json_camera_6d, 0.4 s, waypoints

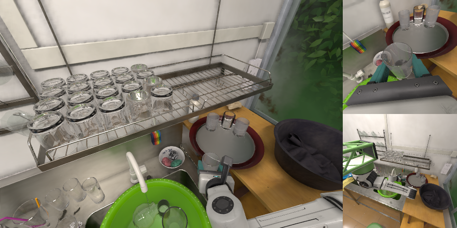R 139 190 535, 9 -15 98, 100 6 -8, 60. Base. Head -15 38. Camera 1015, 0 -79 -62
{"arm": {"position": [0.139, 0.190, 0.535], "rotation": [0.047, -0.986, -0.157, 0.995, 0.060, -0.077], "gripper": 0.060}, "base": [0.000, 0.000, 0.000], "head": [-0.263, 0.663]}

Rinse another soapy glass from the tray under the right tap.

{"arm": {"position": [0.059, 0.254, 0.534], "rotation": [-0.019, -0.988, -0.156, 0.999, -0.024, 0.026], "gripper": 0.050}, "base": [0.000, 0.000, -0.001], "head": [-0.264, 0.662]}
